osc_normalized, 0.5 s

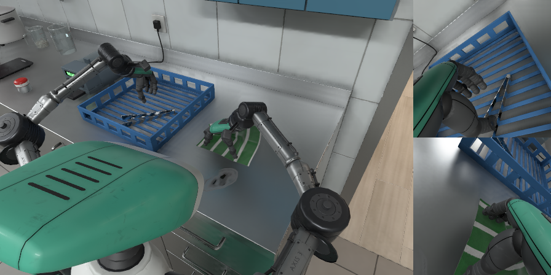R 593 104 13, 1 2 -100, 7 100 2, 96, tips 14 -13 123, 21 106 124, 4 107 125, -13 107 122, -28 104 102. L 598 407 136, 0 0 -100, -98 -18 0, 46, tips 15 -17 124, 21 -78 126, 4 -78 125, -13 -78 122, -27 -80 109. Camera 34 -266 652, 60 45 -66, 55 -83 -7

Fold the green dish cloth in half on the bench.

[-0.400, -0.025, -0.002, 0.000, 0.000, 0.000, -1.00, 0.000, 0.000, 0.000, 0.000, 0.000, 0.000, 0.000, 0.000, 0.000, 0.000, 0.000, 0.000, 0.000, 0.000, 0.000, 0.001, 0.001, 0.002, 0.000, 0.000, 0.000, 0.03, 0.000, 0.000, 0.000, 0.000, 0.000, 0.000, 0.000, 0.000, 0.000, 0.000, 0.000, 0.000, 0.000, 0.000, 0.000]
